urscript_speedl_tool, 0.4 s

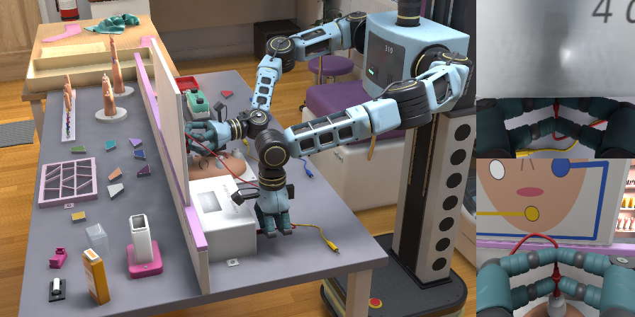R -174 645 1308, -92 2 -39, -39 0 92, 0, tips 19 -4 109, 19 6 109, -19 10 107, -19 -8 106. L 52 739 1004, 0 100 0, -24 0 97, 2, tips 19 9 107, 19 -9 106, -19 -5 108, -19 5 109. Base. Camera 1561, -2 47 88, 100 4 0

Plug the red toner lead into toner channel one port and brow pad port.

speedl(in_tool([-0.001, 0.000, 0.001, 0.00, 0.00, 0.00]), a=5) # right
rq_move(255) # right
set_thumb([0.000, 0.000, 0.000]) # right
set_index([0.000, 0.000, 0.000]) # right
set_middle([0.000, 0.000, 0.000]) # right
set_ring([0.000, 0.000, 0.000]) # right
speedl(in_tool([0.000, 0.002, 0.001, 0.00, 0.00, 0.00]), a=5) # left
rq_move(255) # left
set_thumb([0.000, 0.000, 0.000]) # left
set_index([0.000, 0.000, 0.000]) # left
set_middle([0.000, 0.000, 0.000]) # left
set_ring([0.000, 0.000, 0.000]) # left
set_base([0.000, 0.000, 0.000])
